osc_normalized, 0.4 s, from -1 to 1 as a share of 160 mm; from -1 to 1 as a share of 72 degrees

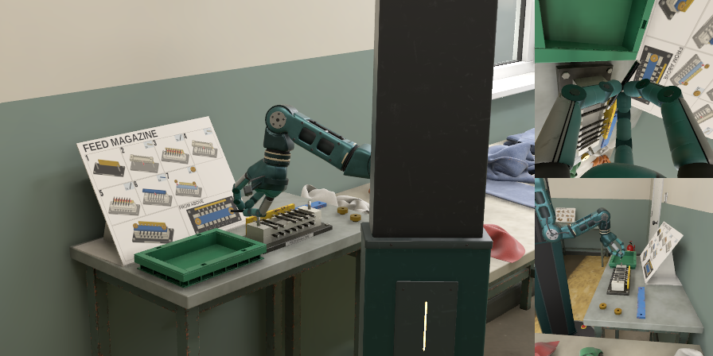R 241 361 109, 43 49 -76, 69 36 62, 4, tips 0 -12 151, 8 4 150, -8 5 150. Base. Camera -1674 256 707, 96 3 -27, 3 -100 0

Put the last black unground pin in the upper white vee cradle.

[0.117, -0.136, 0.005, -0.129, -0.236, 0.435, 1.00, 0.000, 0.000, 0.000, 0.000, 0.000, 0.000, 0.000, 0.000, 0.000, 0.000, 0.000, 0.000]
